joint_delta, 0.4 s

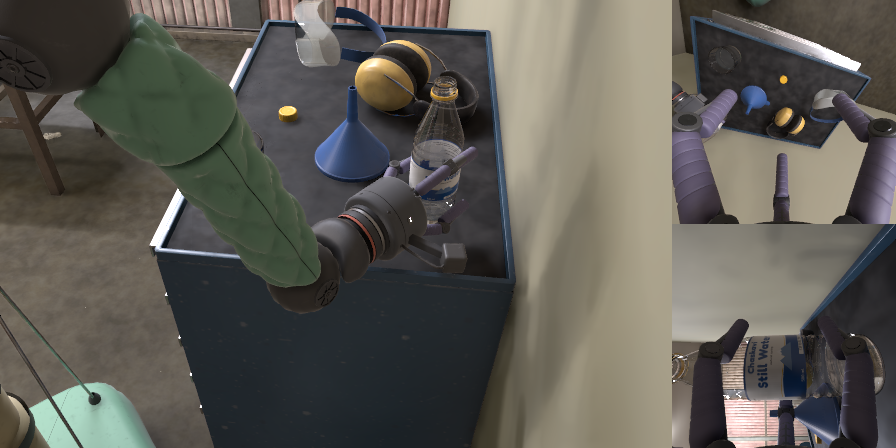R joints 44 48 28 74 124 69 65, 663 -459 86, 99 12 0, 6 -50 -87, 80. L joints -32 48 -8 69 -17 82 36, 566 -80 377, 0 0 -100, 0 100 0, 102. Torso joints 374. Camera 193 -855 563, 43 59 -68, 80 -60 -1

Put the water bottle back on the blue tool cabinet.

R502510499492499500499496 L500501500499500501500500
